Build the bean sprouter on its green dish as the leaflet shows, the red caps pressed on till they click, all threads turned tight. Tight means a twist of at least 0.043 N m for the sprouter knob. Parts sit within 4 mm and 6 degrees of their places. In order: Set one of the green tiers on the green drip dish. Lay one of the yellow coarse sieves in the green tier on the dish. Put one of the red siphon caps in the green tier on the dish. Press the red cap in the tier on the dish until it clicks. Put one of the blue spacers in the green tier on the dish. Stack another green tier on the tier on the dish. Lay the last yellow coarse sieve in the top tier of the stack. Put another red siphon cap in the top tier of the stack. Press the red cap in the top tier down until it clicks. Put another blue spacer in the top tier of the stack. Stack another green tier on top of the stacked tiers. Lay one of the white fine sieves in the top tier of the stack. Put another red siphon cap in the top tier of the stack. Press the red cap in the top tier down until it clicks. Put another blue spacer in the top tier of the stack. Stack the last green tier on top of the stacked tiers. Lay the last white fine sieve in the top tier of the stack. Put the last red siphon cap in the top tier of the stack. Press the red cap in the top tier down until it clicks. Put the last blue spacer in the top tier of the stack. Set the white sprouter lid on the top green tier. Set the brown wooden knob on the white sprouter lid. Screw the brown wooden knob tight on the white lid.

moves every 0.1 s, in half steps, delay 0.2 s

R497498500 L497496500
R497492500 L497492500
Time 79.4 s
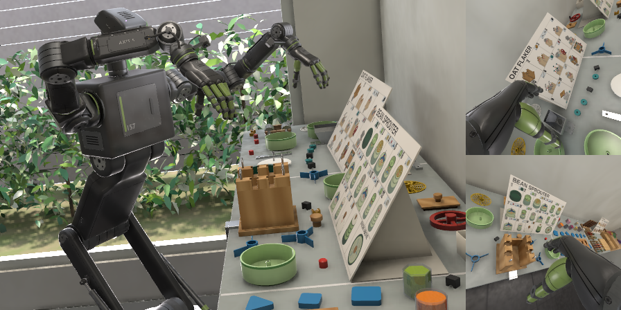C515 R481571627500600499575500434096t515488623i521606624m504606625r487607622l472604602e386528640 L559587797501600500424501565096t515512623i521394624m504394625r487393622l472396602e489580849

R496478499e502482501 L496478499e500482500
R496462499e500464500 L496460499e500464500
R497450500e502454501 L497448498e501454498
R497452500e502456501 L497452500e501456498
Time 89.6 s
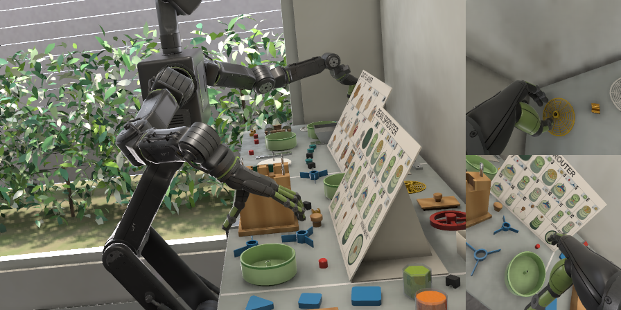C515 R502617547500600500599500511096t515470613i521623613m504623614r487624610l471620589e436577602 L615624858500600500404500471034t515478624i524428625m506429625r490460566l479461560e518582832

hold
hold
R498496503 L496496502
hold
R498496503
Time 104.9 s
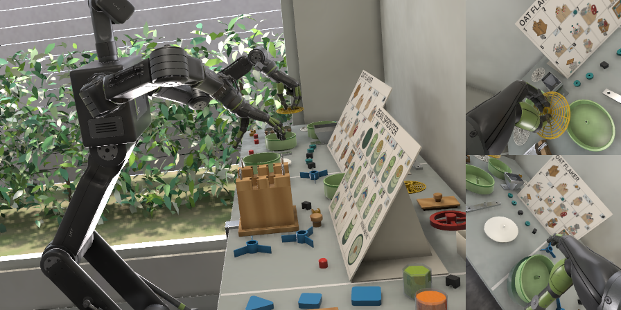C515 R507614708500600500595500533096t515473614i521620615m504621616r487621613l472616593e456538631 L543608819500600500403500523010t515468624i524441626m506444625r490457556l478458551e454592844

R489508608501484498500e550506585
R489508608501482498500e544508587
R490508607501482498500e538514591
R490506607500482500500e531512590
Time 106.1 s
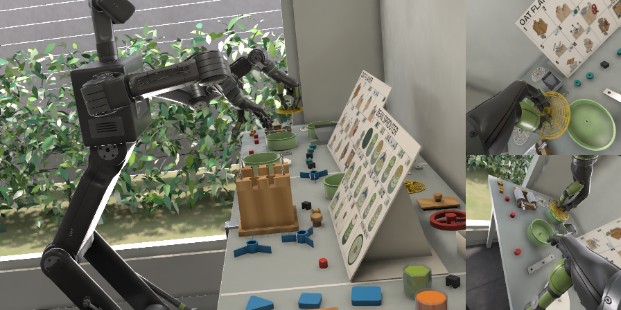C515 R503621781500600500574500567096t515473614i521620615m504621616r488621613l472616593e478549688 L543608819500600500403500523010t515468624i524441626m506444625r490457556l478458551e454592844

R496516545501492498500e488556541
R498510519
R498504503
hold
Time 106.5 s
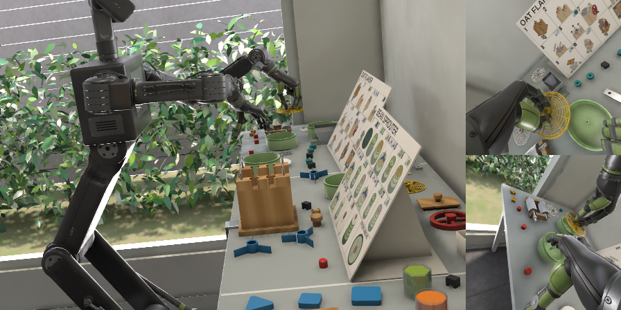C515 R502626795500600500569500573096t515473614i521620615m504621616r488621613l472616593e476565701 L543608819500600500403500523010t515468624i524441626m506444625r490457556l478458551e454592844

hold
hold
Rt500502502i499498502m500493502r500498501
Rt501506505i497494505m500467502r499481504l500493505
Rt501510507i495489507m501434482r500438494l502464513
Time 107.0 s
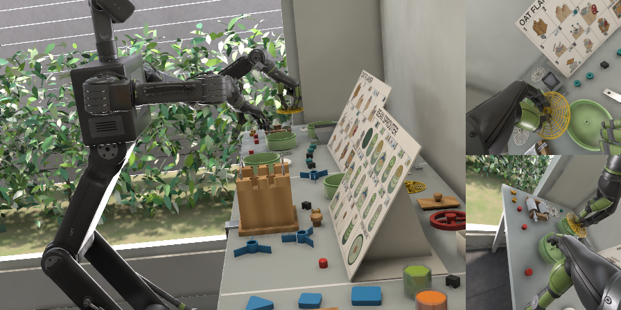C515 R502626796500600500569500573096t515473614i521620615m504621616r488621613l472616593e476567702 L543608819500600500403500523010t515468624i524441626m506444625r490457556l478458551e454592844

Rt502512506i495488506m502436462r502426468l505432496
Rt500510504i497491504m501461460r503447452l506434464
Rt499506502m501488476r502480465l505465454
Rl502492473
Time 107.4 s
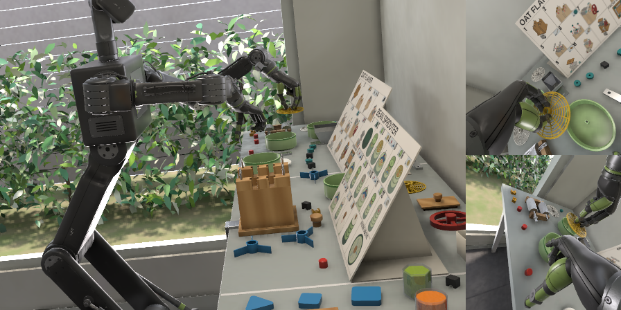C515 R502626796500600500569500573080t517484622i516608623m505550591r488549595l475558601e476567702 L543608819500600500403500523010t515468624i524441626m506444625r490457556l478458551e454592844

Rm500499496
Rr500500498l501500498
hold
R497500498t500515502i500491502r500501496l500500497
R497506498t500517502i500488502l500500498e498516503
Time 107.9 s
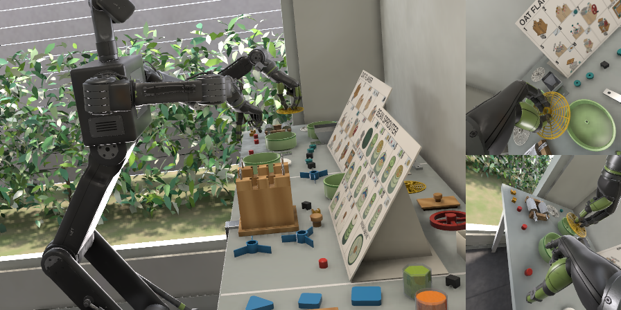C515 R502626796500600500569500573071t515488623i515606624m506543574r490540570l479539562e476567701 L543608819500600500403500523010t515468624i524441626m506444625r490457556l478458551e454592844

R498510496t500515501i500487501e497524500
R498512493t500510500i500489500r500500499e497526500
R496512495t500511500i500489500e497522500
R496512495t500513500i500489500e496524502 Lt499486496i499508497m500505498
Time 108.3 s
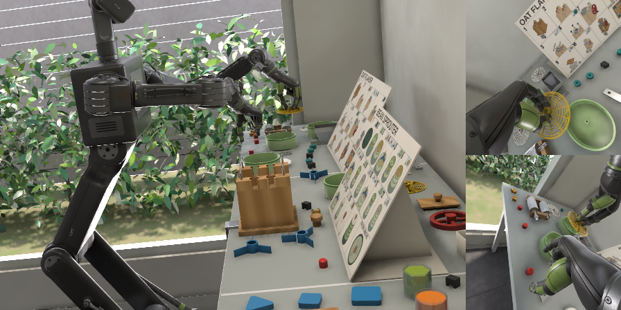C515 R502628795500600500569500573047t515505625i515592626m506543574r490541567l479539560e476569701 L543608819500600500403500523010t515468624i524441626m506444625r490457556l478458551e454592844

R498516496t500511500i500489500e495526504
R497516498i500490500e493528502
R497516498t500502499i500496499r500500499l500500499e493528502
R497516498t500499500i500497500l500501500e493524502 Lt502486496
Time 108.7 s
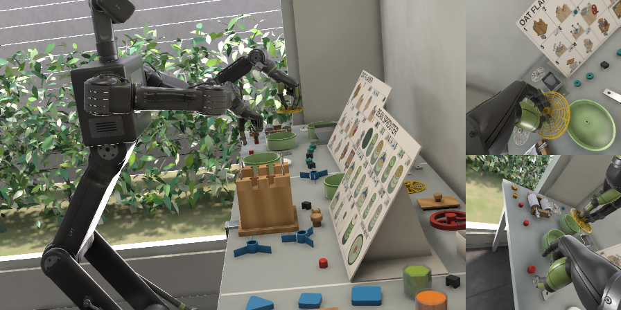C515 R502632795500600500569500573026t515519625i515578626m506543574r490540566l479539560e475574700 L543608819500600500403500523010t513468624i524442625m506444625r490457556l478458551e454592844

R497516498500500500500t500502499i500496499e492524504
R497516498t500501500i500499500l500500501e492524504
R498514499t500504500i500497500l500499500e492522507
R498512499t500500501i499500500
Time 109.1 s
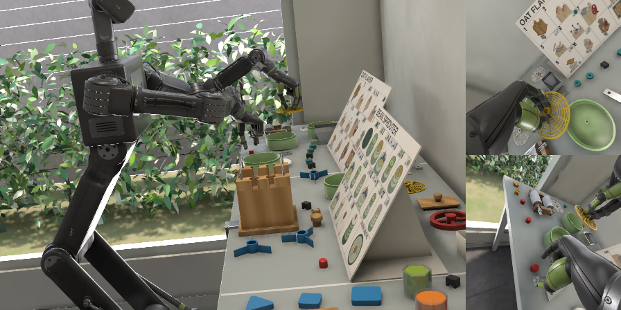C515 R501636795500600500569500573022t515521624i516572625m506543574r490540566l479540560e473580700 L543608819500600500403500523010t513468624i524442625m506444625r490457556l478458551e454592844

R497510498t500504500i500496500
R497510498t500499500i499500500r500500501 Lt503486496
R500510497i500501500
R498508499
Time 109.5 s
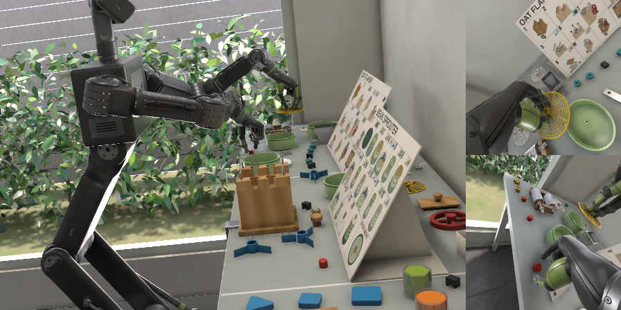C515 R501639795500600500569500573019t515523625i515571625m506543574r490540566l478539559e472583701 L543608819500600500403500523010t514468624i524442625m506444625r490457556l478458551e454593844

R497506498
R497504498
R497504498
R497504498
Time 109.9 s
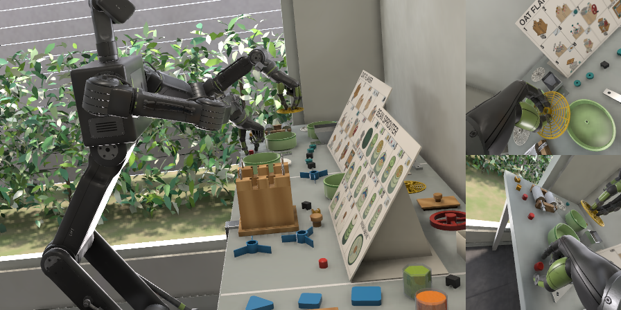C515 R501641795500600500569500573021t515521625i515572625m506543574r490540566l478539560e472585701 L543608819500600500403500523010t514468624i525442625m506444625r490457556l478458551e454593844

R498502499
hold
hold
R500496497t500504500i500498501
R498494496t500506500i500496500
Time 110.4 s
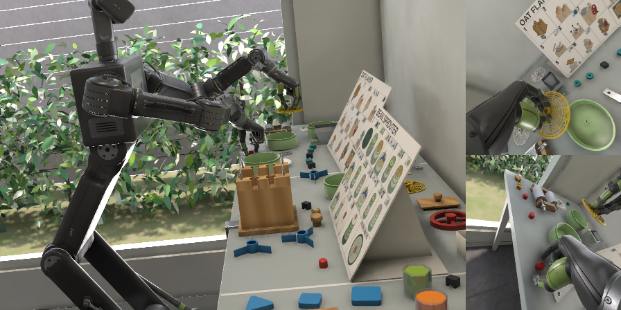C515 R501642795500600500569500573021t515521625i515572625m506543574r490540566l478539560e472585701 L543608819500600500403500523010t514468624i525442625m506444625r490457556l478458551e454593844

R497494498i500495500
R498494499t500505500i500494500 Lt503487496i498507498
Rt500505500
Ri500495500 Lt503488497
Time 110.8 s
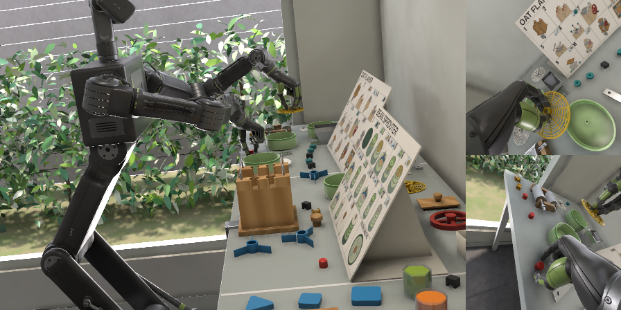C515 R501642795500600500569500573014t515526624i516568625m506543574r490540566l478539560e472585701 L543608819500600500403500523010t515468624i524442625m506444625r490457556l478458551e454593844

R497498498t500504500i500494500 Lm500505498
Rt500504500i500494500 Lt501488497
Rt500502500 Lm499504498
R497494498t500504498i500495498r500500499
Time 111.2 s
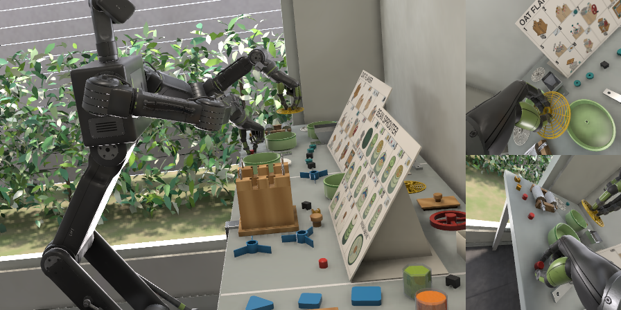C515 R501642795500600500569500573007t515531625i516563626m506543574r490540566l478539560e472585701 L543608819500600500403500523010t517468625i524441626m506444625r490457556l478458551e454593844

R497480498t500509497i501491497m500500498r500500497l501501498
R498464496t501513496i502489496m500500497l501501497
R497452485m500500497r500500497 Lt500489496m500503498
R497446468m500500497r500500497l501500498
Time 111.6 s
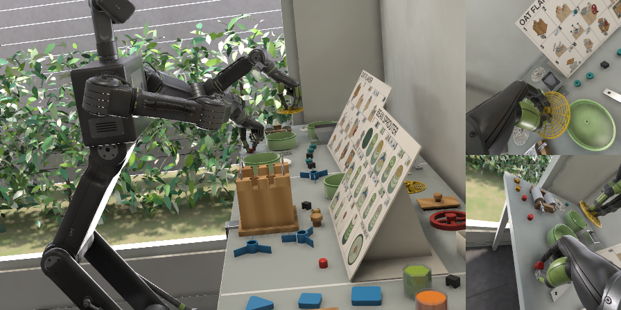C515 R501639795500600500569500573005t515532624i515560625m506543573r490540565l479539558e472584701 L543608819500600500403500523010t516467625i524441626m505444625r490457556l478458551e454593844

R498452440m500500497r500500497l501500498e517474445
R498460418m500500497r500500497l500500498e516478421
R497464404e510484409
R496464401m500500497r500501497l500500498e504482407 L496496495
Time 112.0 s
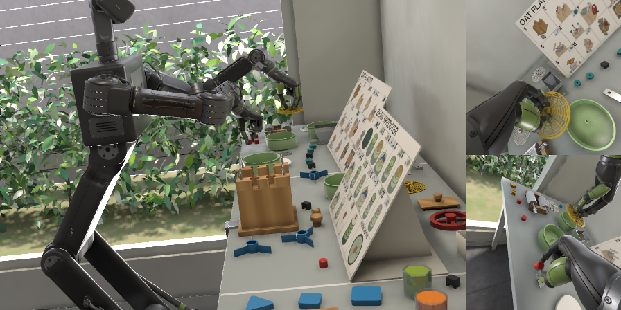C515 R501629785500600500569500573005t515532624i516560625m506544569r490540561l479540555e475579693 L543608819500600500403500523010t516467624i524441626m505444625r490457556l478458551e454592844

R496464401e498478408 L490496477
R496462401m500500497r500501497l500501498 L483498454
R496462401 L477498426t500489497
R497462399m500501498r500501498l500501499 L471496407
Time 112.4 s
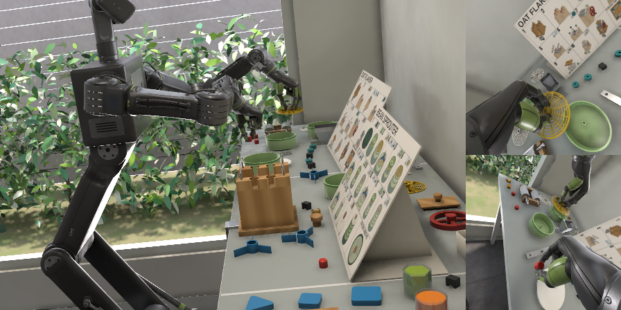C515 R501621764500600500569499572005t515532624i516560625m506544566r490541558l479540553e476575672 L542608816500600500403500523010t516467624i524441626m505444625r490457556l478458551e454593844

R497466399 L469496400
R497468399 L469498400
R497470399m500501499r499502499l500501499e458478414 L469498400
R497474399e451474413 L469498400
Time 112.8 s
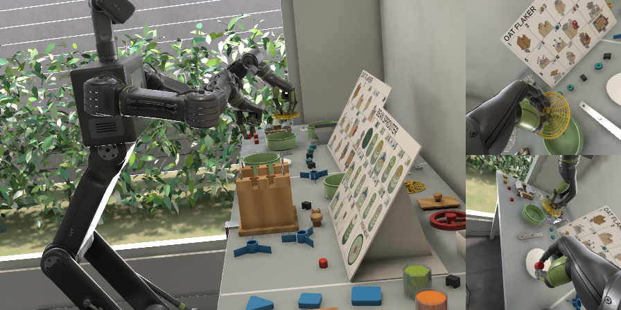C515 R501614742500600500569500572005t515532624i516560625m506545564r490542556l478541552e471571651 L536608796500600500403500523010t515467624i524441626m505444625r490457556l478458551e456597839

R497478396 L470496398
R497482396 L470498398
R497488396 L469498400
R497492396500498500500 L469498400
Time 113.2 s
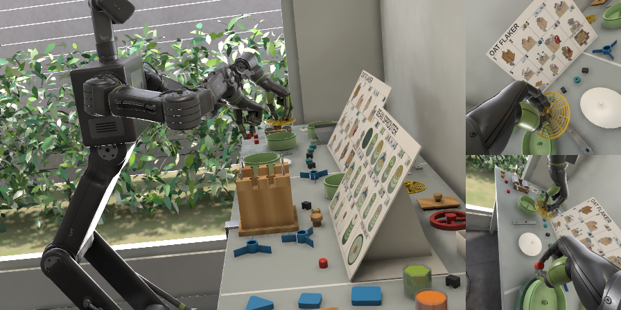C515 R501609722500600500569500572006t515532624i516560625m506546563r489543555l478542551e460567632 L531608776500600500403500523010t515467624i524441626m505444625r490457556l478458551e462600829

R497496396 L468500401
R497500396 L468502401
R499506398 L469502403
R499512400e430492463 L469504403e520494429
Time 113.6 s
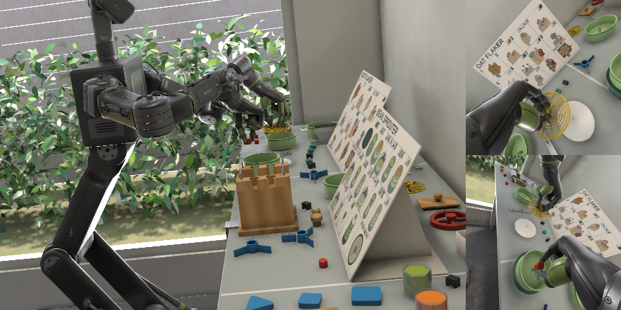C515 R500607696500600501568500573006t515532624i516560625m506546563r489543555l478542551e444566617 L523608751500600500403500523010t515467624i524441626m505444625r490457556l478458551e468602815

R498522402e435492470 L469506403e526476444
R498526405 L471508404e531458453
R497534409 L470510405e530452452
R498536418t502512497 L470510405e526452444
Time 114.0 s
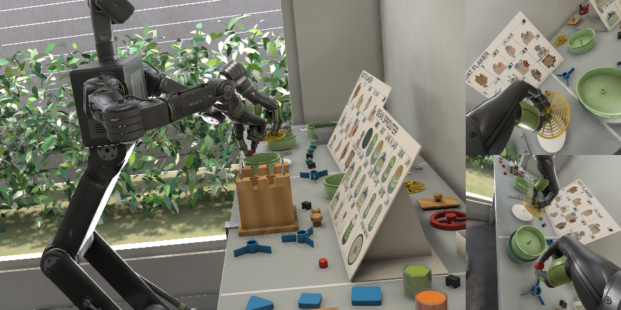C515 R500612673500600501569500573006t515532624i516560625m506546563r489543555l478542551e428564608 L517610729500600500403500523010t515467624i524441626m505444625r490457556l478458551e472600800

R498532438 L470512408e514468433
R498522460 L474512416e502486428
R499510482 L479508436e501484443
L485504458e505478464
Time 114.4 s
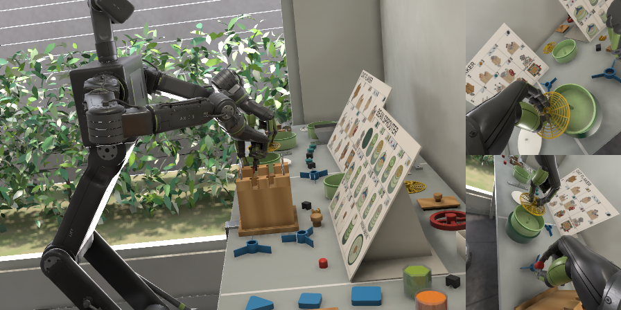C515 R500619657500600500569500573006t515532624i516561625m506546563r489543555l478542551e418564605 L511613708500600500403500523010t515467624i524441626m505444625r490457556l478458551e478591788

L492500481e504484482
L495498496t499489497m501503499
R498496503
hold
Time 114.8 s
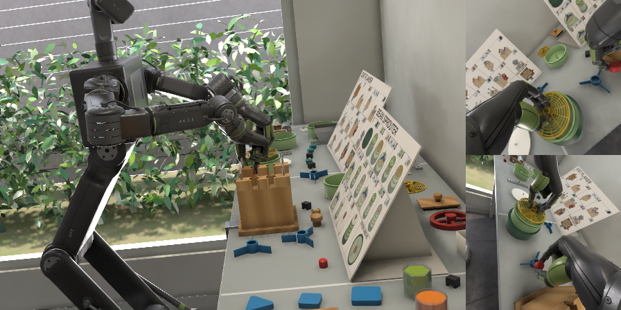C515 R500620655500600500568500573005t516532624i516561625m506546563r489543555l478542551e418565605 L509614699500600500403500523010t515467624i524441626m505444625r490457556l478458551e478588779

hold
hold
R498498503 L498498503t502489497m499504498
R498496506 L498498506
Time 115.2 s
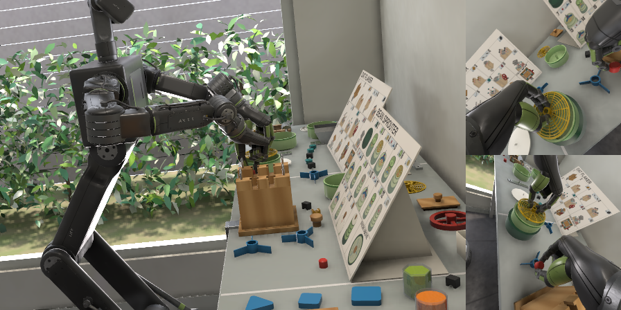C515 R500620655500600500568500573005t516532624i516561625m506546563r489543555l478542551e418564605 L509614699500600500403500523010t513468624i524442626m506443625r490457556l478458551e478588779

hold
hold
hold
hold
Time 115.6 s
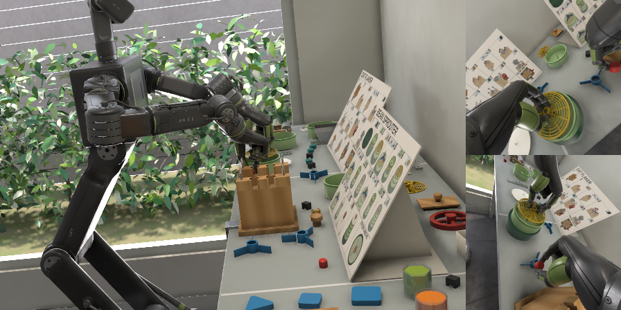C515 R500620656500600500568500573005t516532624i516561625m506546563r489543555l478542551e418564605 L509614700500600500403500523010t514468624i524442626m506443625r490457556l478458551e478588780

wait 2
L497514500t503487496i498509497m500505498e503494500
L498530499t503486496e505492504
L500532500e500500503
L499528502e497508500
L498528503
L498526503
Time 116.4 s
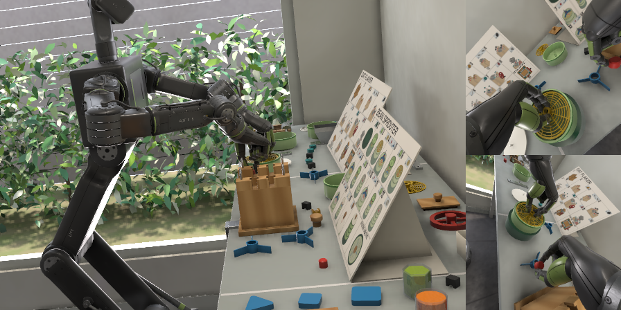C515 R500620656500600500568500573005t516532624i516561625m506546563r489543555l478542551e418565605 L509620699500600500403500523010t515467624i524442626m506444625r490457556l478458551e479587781

L498522503
L498518503
L498510503
hold
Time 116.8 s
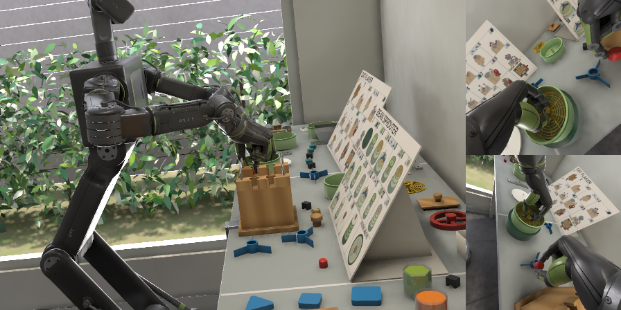C515 R500620656500600500568500573005t516532624i516561625m506546563r489543555l478542551e418565605 L509626699500600500403500523010t515467624i524442626m506444625r490457556l478458551e478590781

hold
L499502502502500501500t501493498i499505498m500502499
Lt499500500i500501500m500501500
Lt500502500i500497500m500498500
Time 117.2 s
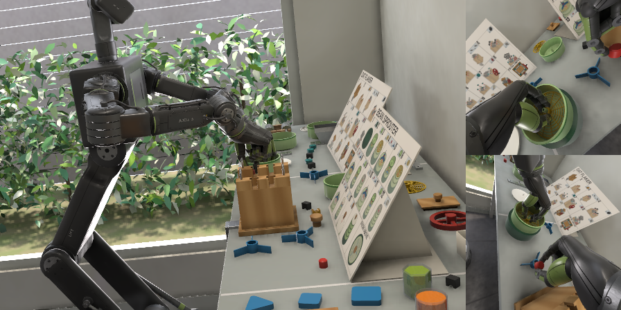C515 R500620656500600500569500573005t516532624i516561625m506546563r489543555l478542551e418565605 L509627699500600499403501523010t515467624i524442626m506444625r490457556l478458551e477591782

Lt500504500i500495500m500495500
Lt501509500i500487500m500487500r500501502l500501501
Lt501511500i500486500m500487500r500503503l501503503
Lt501510500i500487500m500492500r500502506l500501504
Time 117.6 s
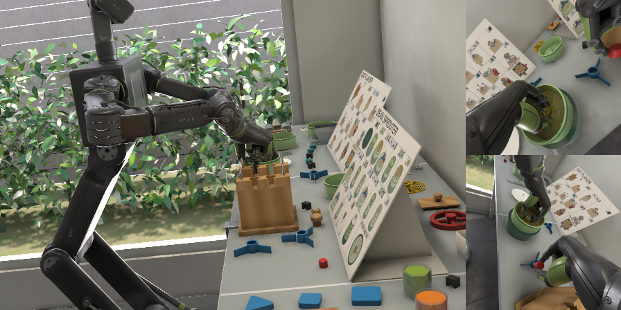C515 R500620656500600500568500573005t516532624i516561625m506546563r489543555l478542551e418565605 L509627699500600500403500523016t514470624i524440625m506440625r490457556l478458551e477591781

Lt500507499i500491500m501497500r500501504l500501503
R499494514 L498488503t500503499l501501506
R505488536 L499462504t500497500i500497500r500500502
R510480561 L502438520t500495501i500503501r500500502
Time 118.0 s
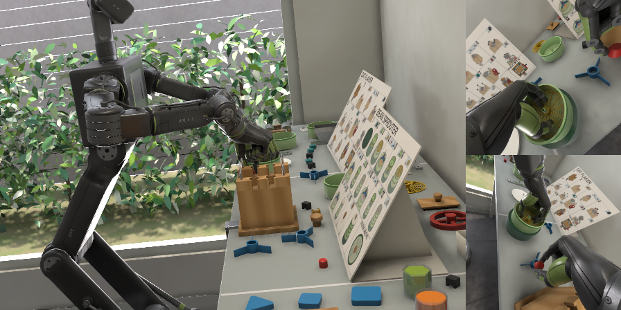C515 R500620656500600500569500573005t516532624i516561625m506546563r489543555l478542551e418565605 L508627699500600500403500523039t515481624i524426625m506430625r490460561l478460555e477591781

R515474582 L506428545500502500500t500495501i500505501r500500502
R518474598 L512446573500504500500i500505500r500500502
R517478605 L516476596500504500500r500500502e505490588
R517490602 L518500608500506500500r500500502
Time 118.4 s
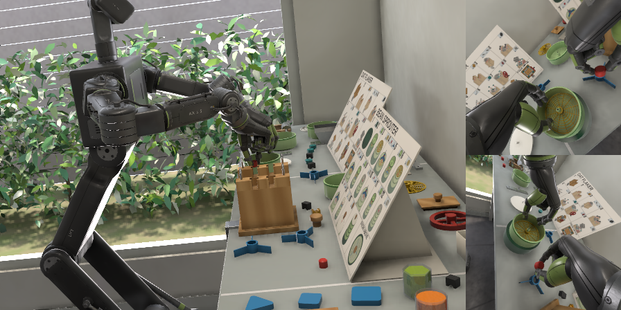C515 R503616670500600500568500573005t516532624i516561625m506546563r489543555l478542551e425566607 L510614705500600500403500524033t515477625i524428626m507430625r490460564l479461559e479586785

R518502598 L519508609500506500500
R515508582e560508539 L518510608500504500500
R509506560e542502528 L518510608500504500500
R505502536 L518508608500506500500
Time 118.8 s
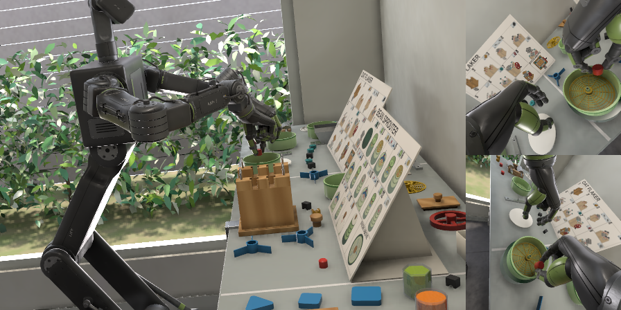C515 R508615692500600500568500573005t516532624i516561625m506546563r489543555l478542551e441568615 L514615729500600500404500528032t515476625i524430625m507430625r490460566l479461559e478586806

L516510609502506501500
R498496503 L519506609500504500500e453484590
R497498500 L519510609499504502500
L521508610500506500500
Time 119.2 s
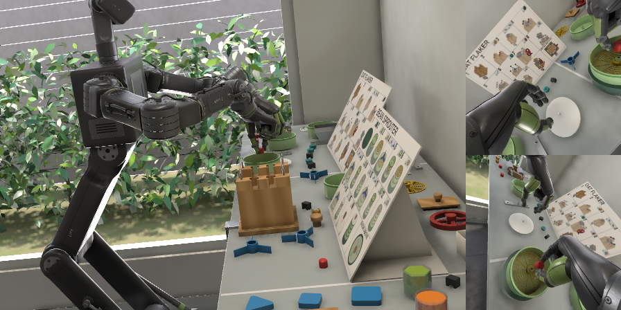C515 R509616698500600500568500573005t516532624i516561625m506546563r489543555l478542551e447568620 L519617752500600500405500531032t515476625i524430625m507430625r490460566l479461559e470587828

L519510609500506500500
L519508609500504500500
L518510608500504500500
L519508606500504500500
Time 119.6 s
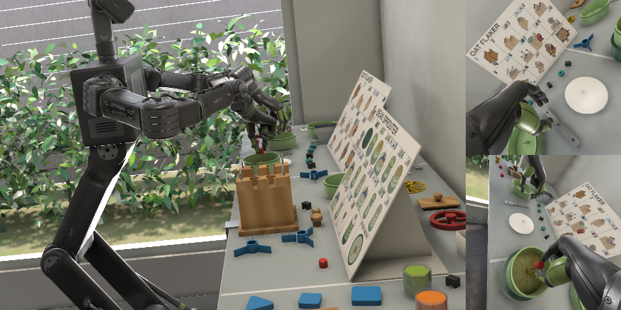C515 R509616699500600500568500573005t516532624i516561625m506546563r489543555l478542551e447568619 L523619774500600500406500535032t515476625i524430625m507430625r490460566l479461559e458583846

L519508603500504500500
L517506589500504500500
L511504564500504500500
L506502538
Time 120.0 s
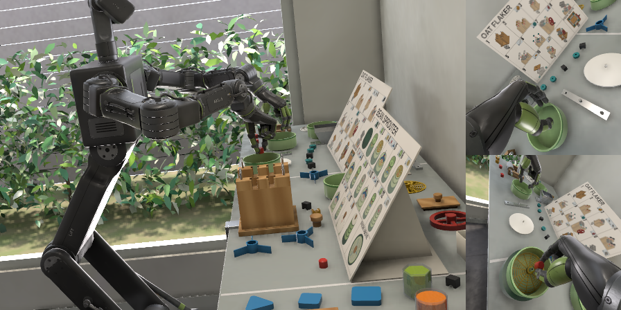C515 R509616699500600500568500573005t516532624i516561625m506546563r489543555l478542551e447568619 L528621800500600500408500538032t515476625i524430625m507430625r490460566l479461559e447579856

hold
L497498500
hold
hold
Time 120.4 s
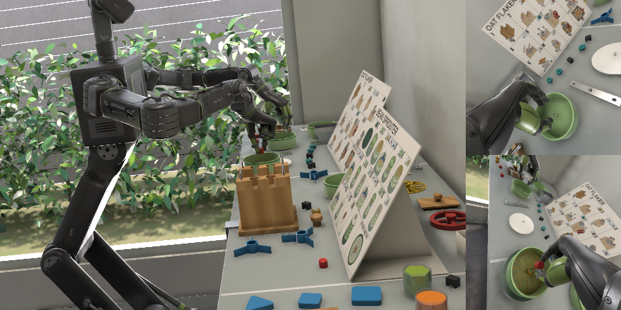C515 R509616699500600500568500573005t516532624i516561625m506546563r489543555l478542551e447568620 L529622807500600500408500540032t515476625i524430625m507430625r490460566l479461559e443578858

hold
hold
R497498498 L498498496
hold
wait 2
